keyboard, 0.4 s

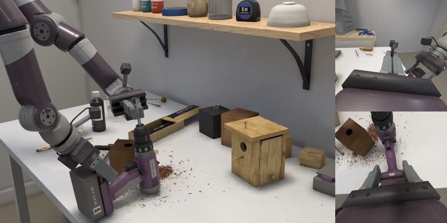R -175 453 934, 49 78 39, 62 0 -78, 62. L -90 332 1009, 32 -1 -95, -94 10 -32, 6. Camera 559, -1 31 95, 100 4 0

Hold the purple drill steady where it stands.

R> x10 L> r3 x6
